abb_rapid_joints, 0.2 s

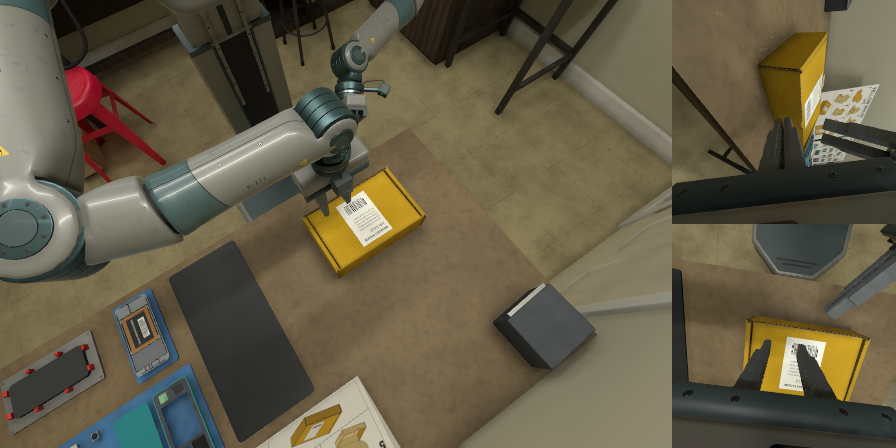R joints 73 22 -96 112 71 -85 92, 487 -32 116, 0 -1 -100, 1 100 -1, 43. L joints 1 40 -64 128 -31 -44 -18, 414 53 56, 74 -51 -44, 50 -1 86, 3. Torso joints 804. Base. Camera 737 -153 718, -33 15 -93, 55 84 -6
T_ROB_R: MoveAbsJ [73.2,21.6,-95.9,111.6,70.8,-85.1,92.3], vmax, fine, tool0;
T_ROB_R: g_MoveTo 43.0;
T_ROB_L: MoveAbsJ [1.2,40.4,-63.6,128.3,-30.8,-43.8,-17.7], vmax, fine, tool0;
T_ROB_L: g_MoveTo 2.7;
Set_torso [804.0];
Set_base [0.0,0.0,0.0];

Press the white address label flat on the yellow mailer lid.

T_ROB_R: MoveAbsJ [76.2,32.4,-95.1,117.6,73.8,-84.9,87.0], vmax, fine, tool0;
T_ROB_R: g_MoveTo 51.0;
T_ROB_L: MoveAbsJ [-3.2,52.4,-58.5,133.8,-31.9,-38.6,-11.7], vmax, fine, tool0;
T_ROB_L: g_MoveTo 31.8;
Set_base [-0.3,0.0,0.0];
